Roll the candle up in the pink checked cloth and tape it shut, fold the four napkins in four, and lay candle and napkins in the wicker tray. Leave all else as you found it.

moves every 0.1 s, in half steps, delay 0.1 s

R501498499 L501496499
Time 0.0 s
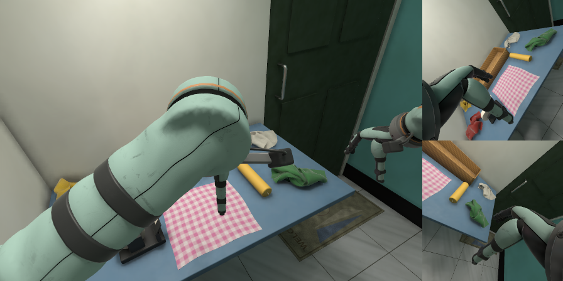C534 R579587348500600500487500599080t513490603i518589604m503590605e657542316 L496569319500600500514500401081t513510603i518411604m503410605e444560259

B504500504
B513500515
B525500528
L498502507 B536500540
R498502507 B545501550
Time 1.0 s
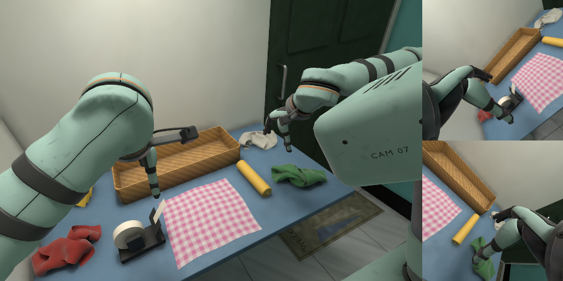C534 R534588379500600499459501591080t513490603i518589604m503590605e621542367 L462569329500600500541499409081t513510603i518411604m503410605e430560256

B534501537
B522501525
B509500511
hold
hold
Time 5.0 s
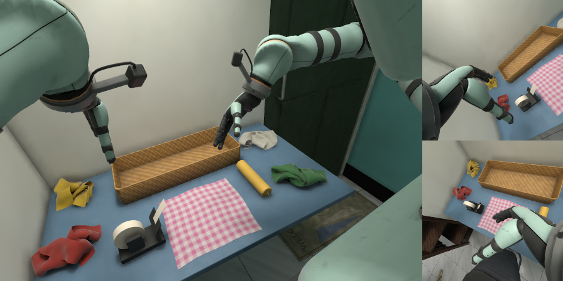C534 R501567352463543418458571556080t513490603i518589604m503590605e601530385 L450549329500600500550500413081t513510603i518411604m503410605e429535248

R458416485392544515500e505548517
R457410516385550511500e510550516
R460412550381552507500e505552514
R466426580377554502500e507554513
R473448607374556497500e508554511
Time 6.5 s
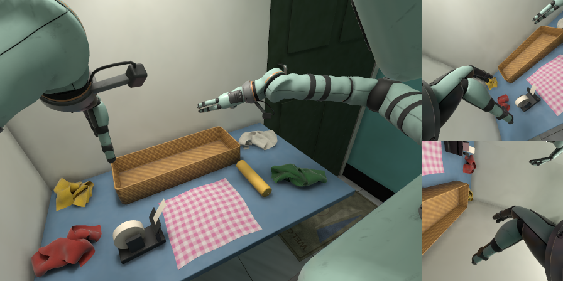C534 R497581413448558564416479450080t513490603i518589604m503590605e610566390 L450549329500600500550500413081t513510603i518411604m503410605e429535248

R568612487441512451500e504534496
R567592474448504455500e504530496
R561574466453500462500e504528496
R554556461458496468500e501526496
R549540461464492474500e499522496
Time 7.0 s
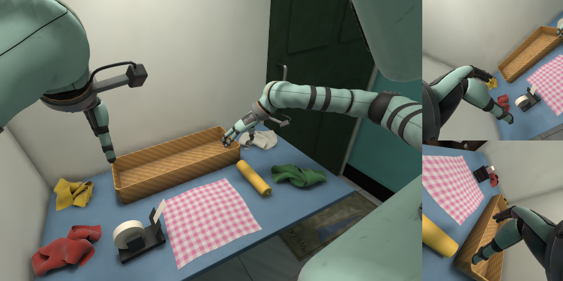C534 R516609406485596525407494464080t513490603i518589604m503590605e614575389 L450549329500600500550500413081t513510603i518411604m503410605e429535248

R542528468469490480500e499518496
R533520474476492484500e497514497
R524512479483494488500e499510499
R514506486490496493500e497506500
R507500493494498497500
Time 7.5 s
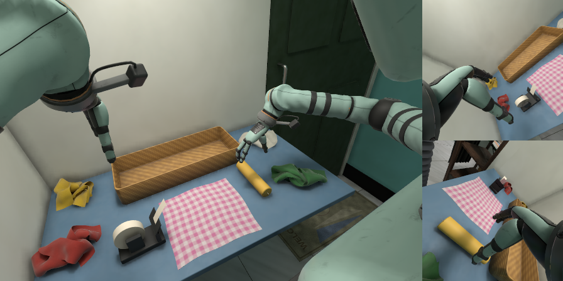C534 R526617398499600501409500459080t513490603i518589604m503590605e615580388 L450549329500600500550500413081t513510603i518411604m503410605e429535248

hold
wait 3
R501496499
R501494499
hold
hold
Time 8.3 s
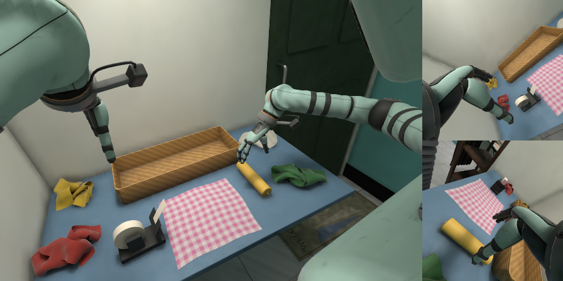C534 R526616397500600500409500458080t513490603i518589604m503590605e615580388 L450549329500600500550500413081t513510603i518411604m503410605e429535248

hold
R501506499t500505501i500495501m500494500
R501516499t500510501i500489501m500489500
R501524499t500509502i500495501m500497500
R501530499t500502500i500499500m500499500
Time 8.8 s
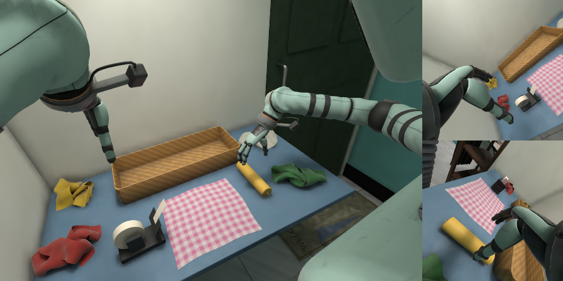C534 R526619398500600500409500458073t513496605i518581606m503582605e615581387 L450549329500600500550500413081t513510603i518411604m503410605e429535248

R500536500t500502500i500498500m500497500
R499538499t500513501i500490501m500494500
R500538497t500501500i500499500m500498500
R501534499t500503500i500499500m500498500
R500526500t500513499i500492500m500495500
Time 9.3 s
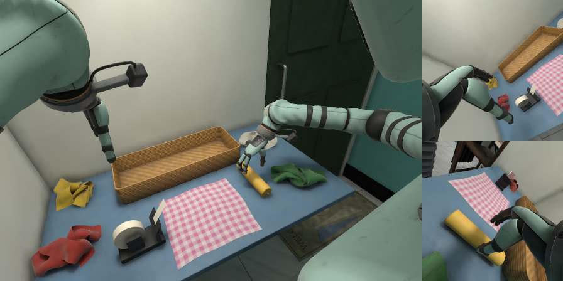C534 R526630398500600499409500458062t513503605i518577606m503579605e614587386 L450549329500600500550500413081t513510603i518411604m503410605e429535248

R500518500t500501500i500499500m500498500
R500508497t500495499i500503499m500501500
Ri500506499
hold
hold
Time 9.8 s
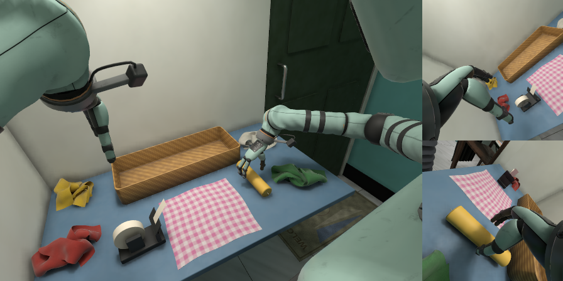C534 R525634398500600500409500458064t513502605i518578605m504579605e614590385 L450549329500600500550500413081t513510603i518411604m503410605e429535248

R503502500
R503508500
R501514499
R501518499
R503520500
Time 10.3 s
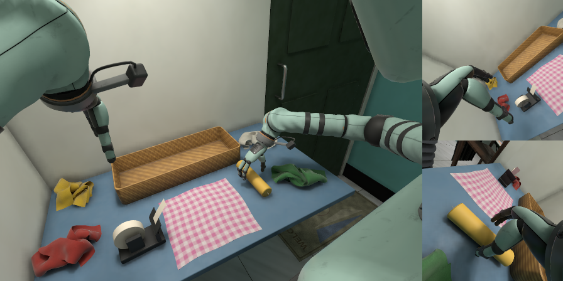C534 R526637398500600500409500458066t513500604i518578605m503579605e614591385 L450549329500600500550500413081t513510603i518411604m503410605e429535248

R503518500
R501514499
R501510499
R501504499
hold
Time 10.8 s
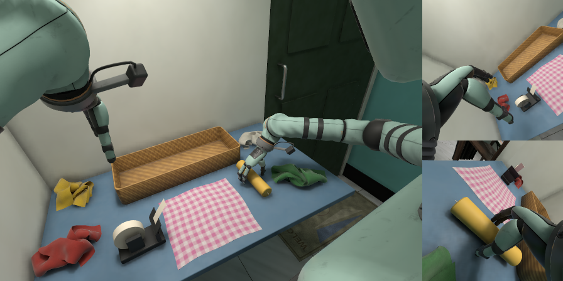C534 R526642398500600500409500458066t513500604i518578605m503579605e613594383 L450549329500600500550500413081t513510603i518411604m503410605e429535248

hold
Rt500507500i500494500m500494500
Rt500512500i500488500m500489500
Rt500513500i500488500m500488500
Rt500512500i500488500m500488500
Rt500511500i500488500m500488500
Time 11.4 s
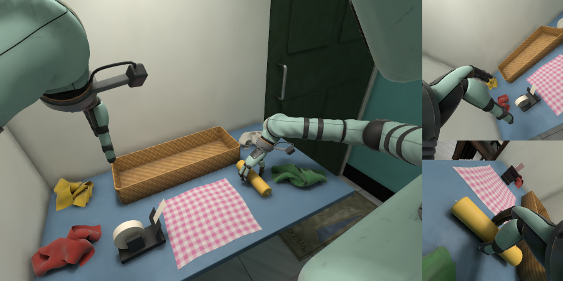C534 R526642398500600500409500458044t513511604i518567605m504568605e613594383 L450549329500600500550500413081t513510603i518411604m503410605e429535248

Rt500510500i500490500m500489500
Rt500502500i500499500m500500499
Rt501510498i500496498m500499498
Rt501518496i500491498m500497498
R501498499t501519496i499489498
Rt501520495i499486497m500492498
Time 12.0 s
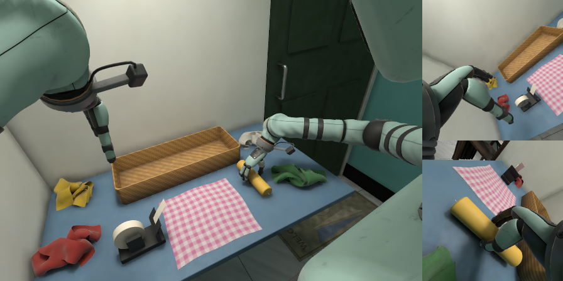C534 R526642398500600500409500458035t513515604i518563605m503564605e613594383 L450549329500600500550500413081t513510603i518411604m503410605e429535248

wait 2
R500486497
R497472497
R493462493
R490456490
R485462484
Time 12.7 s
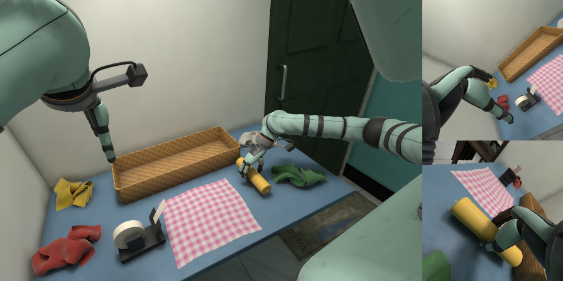C534 R525637397500600500409500458035t513515604i517563605m503563605e613592384 L450549329500600500550500413081t513510603i518411604m503410605e429535248

R479474478
R471480473
R464482468
R458482465
R457486461
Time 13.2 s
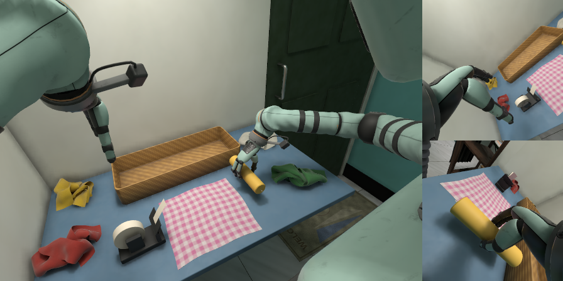C534 R517631391500600500409500458035t513515604i517563605m503563605e608589386 L450549329500600500550500413081t513510603i518411604m503410605e429535248

R457488461
R458490463
R460494464
R460496464
R458498465
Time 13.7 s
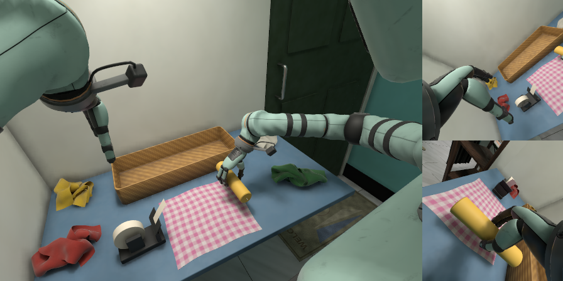C534 R505629381500600500409500458035t513515604i517563605m503563605e597589386 L450549329500600500550500413081t513510603i518411604m503410605e429535248

R458502465
R458504465
R460506464
R462508467
R468510470
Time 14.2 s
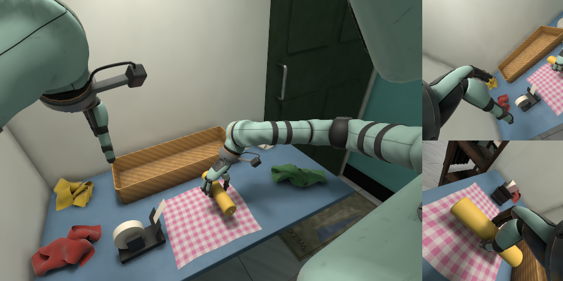C534 R493631372500600500409500458035t513515604i517563605m503563605e585591384 L450549329500600500550500413081t513510603i518411604m503410605e429535248

R475516477
R482518481
R487520487
R494518491
R500510494
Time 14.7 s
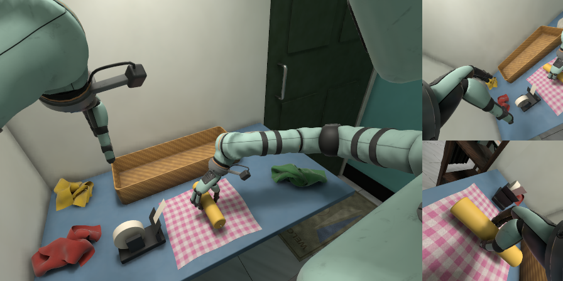C534 R485637366500600500409500458035t513515604i517563605m503563605e578594380 L450549329500600500550500413081t513510603i518411604m503410605e429535248

hold
R503496500
hold
hold
R503498500
R503502500
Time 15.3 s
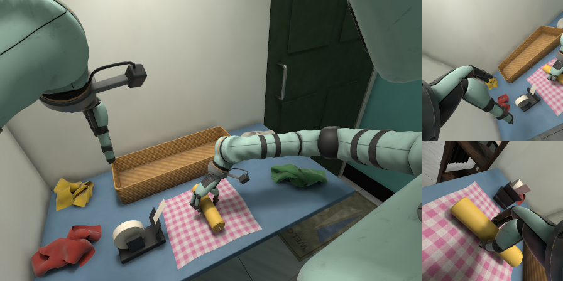C534 R485639366500600500409500458035t513515604i517563605m503563605e578595380 L450549329500600500550500413081t513510603i518411604m503410605e429535248

R503504497
R503506497
R503506500
R503502500
hold
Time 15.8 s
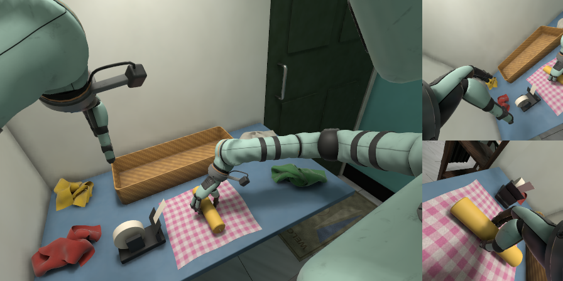C534 R485641366500600500409500458035t513515604i517563605m503563605e578596379 L450549329500600500550500413081t513510603i518411604m503410605e429535248

hold
R501496499
hold
Rt500510498i500493499m500496499
R504496499t501500500i500499500m500499500
Rt500499500i500501500m500501500
Rt500499500i500502500m500502500
Rt500499500i500503500m500503500
Rt500498500i500503500m500503500
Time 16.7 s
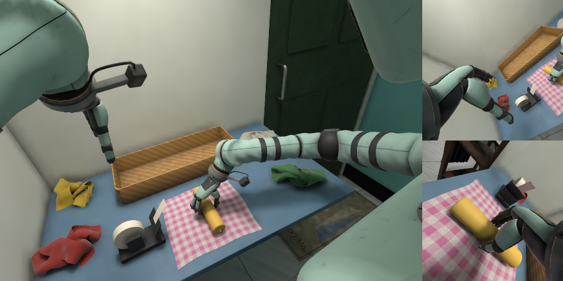C534 R485641365500600500409500458039t513513604i517564605m503564605e578596379 L450549329500600500550500413081t513510603i518411604m503410605e429535248

Rt500492500i500508500m500508500
Rt500491500i500509500m500508500
Rt500493500m500507500
Rt500497500
hold
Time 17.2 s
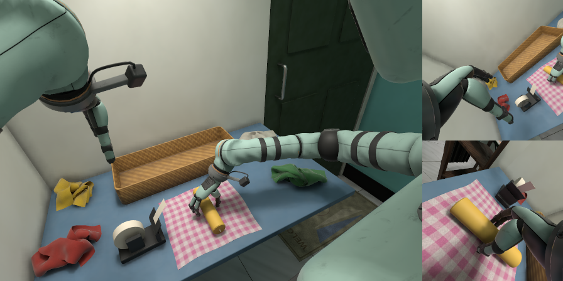C534 R485641366500600500409500458056t513505605i517574605m503573605e578596379 L450549329500600500550500413081t513510603i518411604m503410605e429535248

hold
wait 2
R503488500
R503476500
R503462500
R504456499
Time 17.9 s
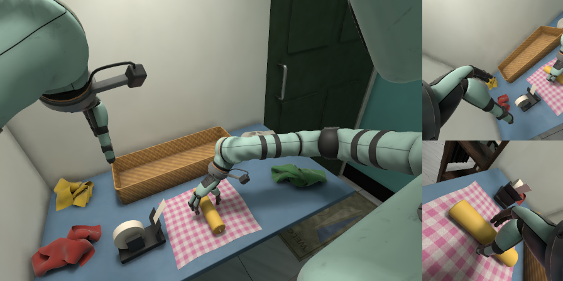C534 R485638366500600500409500458058t513504605i517575605m503575605e578595380 L450549329500600500550500413081t513510603i518411604m503410605e429535248

R503462497
R501472499
R503482500
R503492500
hold
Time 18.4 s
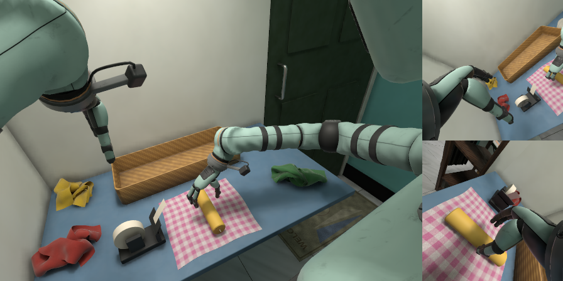C534 R485631366500600500409500458058t513504605i517575605m503575605e578591382 L450549328500600500550500413081t513510603i518411604m503410605e429535248

hold
R503496500t500503500i500498500m500497500 L508504500500504500500t500498501i500502501m500503500
R504494501t500505500i500495500m500495500 L516514502500510500500t500492501i500508501m500508500
R507492504 L521524505500516500500t500489501i500511501m500512500
R508490506t500505500i500495500m500495500 L525530506500520500500t500487500i500512500m500512500
R507490507t500504500i500495500m500495500 L530534508500524500500t500488500i500511500m500512500
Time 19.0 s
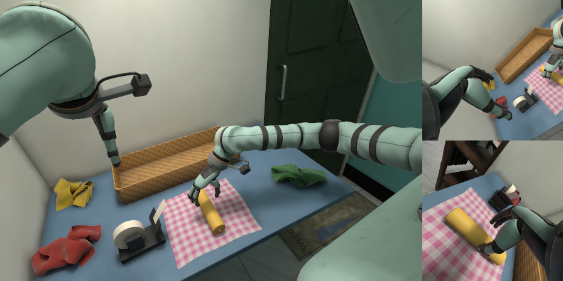C534 R486630366500600500409500458050t513508605i517571605m503571605e578590382 L452553329500600500544500410073t513504605i518419606m503418605e429536247

R506490506t500504500 L531536509500524500500t500488500i500511500m500512500
R508492506i500498500m500499500 L531538509500524500500t500494500i500504500m500502500
R510494507t500509499i500494499m500497499 L531538509500526500500t501483498i500510499m500505499
R508494509t500501500i500499500m500499500 L531536509501526499500t500497500i500503500m500504500
R508494509 L532536510501524499500t500491499i500507499m500505499
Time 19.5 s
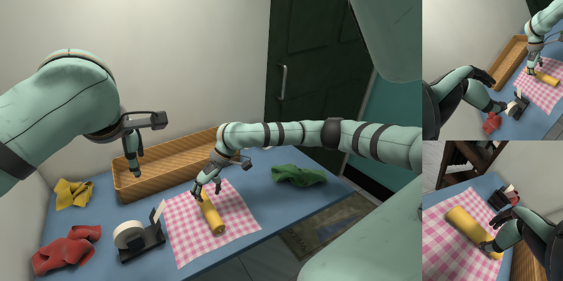C534 R487629368500600500409500458040t513513604i517565605m503566605e580589383 L460564332500600500521500402044t513488604i518432605m503430605e427540248

R508494509 L531538512500524500500t499504500i500499500m500502500
R508494509 L531538512500524500500t500504500
R508494509 L532538510500524500500
R508496509 L532538510500524500500
R507496510 L534538512500524500500
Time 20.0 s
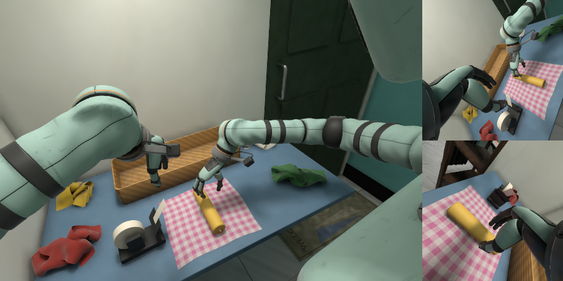C534 R489628371500600500409500458039t513513605i517565605m503565605e581589383 L468576335500600500498500400039t513486604i518435605m504434605e425547253

R507494510 L534538512500524500500
R510496510 L534538512501524499500
R510496510 L534538512501524499500
R508496511 L534538512500524500500
R508496511 L532536513500524500500
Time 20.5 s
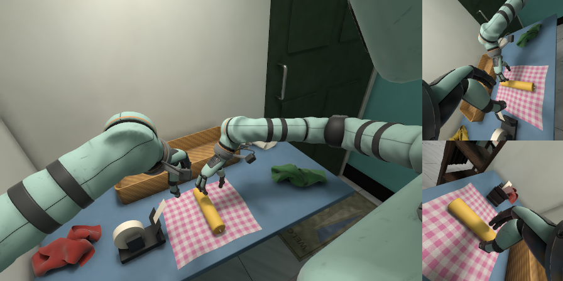C534 R490628374500600500409500458039t513513605i517565605m503565605e583589384 L477587339500600500474500403040t513487604i518434605m504434605e424556260

R510498510 L532538513500524500500
R510498510 L532538513501524501500
R508498511 L535536513501526501500
R508498511 L538536516500528500500
R510498513 L539536518500528500500
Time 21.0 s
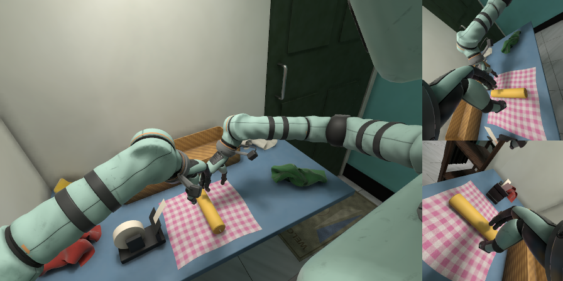C534 R492628378500600500409500458039t513513605i517565605m503565605e585588384 L485599343500600500452500412040t513487604i518434605m504434605e425566270

R511500514 L539534518500528500500
R510500516 L539534518501528499500
R508502514 L541534516501528499500
R510502513 L541534516500528500500
R510502516 L539536518501528501500
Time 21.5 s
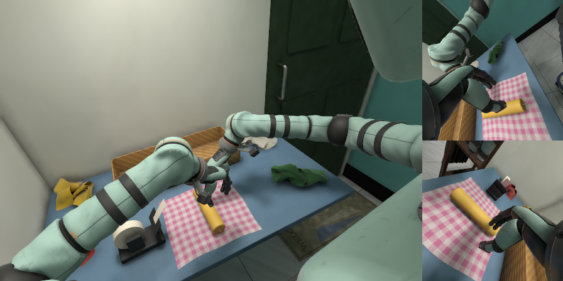C534 R494629382500600500409500458039t513513605i517565605m503565605e586589385 L496609348500600500430500429040t513487604i518434605m504434605e429578281

R511504517 L538536519501526501500
R510506516 L536538518500524500500
R508506514 L534540515501522499500
R510508513 L529542513501518499500
R510510513 L527544513500514500500
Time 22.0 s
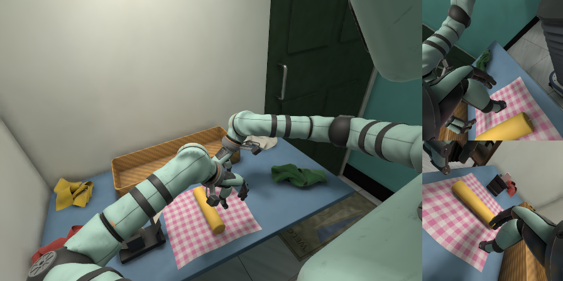C534 R496631387500600499409500458039t513513605i517565605m503565605e588590385 L506621354500600500414500448040t513487604i518434605m504434605e436587291

R508514514 L524548510501510501500
R507524513 L520552509501508501500
R506532509 L515554507500506500500
R506530506 L511544506
R504524504 L507530502503502500500
